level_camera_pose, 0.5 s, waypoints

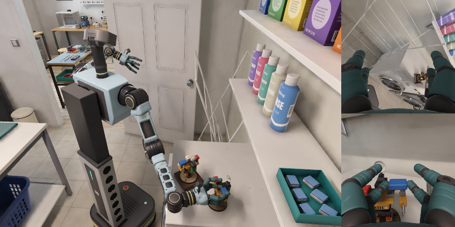R 220 794 608, 97 -4 25, 25 2 -97, 55, tips 19 -36 131, 19 36 131, -19 24 134, -19 -25 134. L -244 545 1478, 87 49 -11, 31 -70 -65, 112, tips 19 66 131, 19 -66 131, -19 -66 131, -19 66 131. Base. Camera 958, -1 54 84, 100 1 0
R555699402597496525525502403055t500500500i500500500m500500500r500500500 L439636619587549489531430435112t500500500i500500500m500500500r500500500 B500500500

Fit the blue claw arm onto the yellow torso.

R555701404597496524524500403055m500484496r500515497
